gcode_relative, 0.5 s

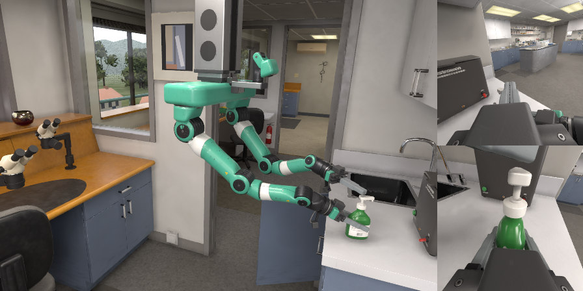R 669 -17 991, 82 41 -40, 45 -89 1, 49. L 649 -22 1122, 87 -48 -12, -49 -87 0, 0. Base. Camera 737 -1117 1559, -52 81 -28, 84 55 3

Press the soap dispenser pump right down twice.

T1 G91 G1 X0.0 Y0.0 Z0.0 A0.0 B0.0 C0.0 S38.9
T2 G91 G1 X0.6 Y-0.2 Z-28.5 A-0.1 B-0.5 C0.0 S5.0
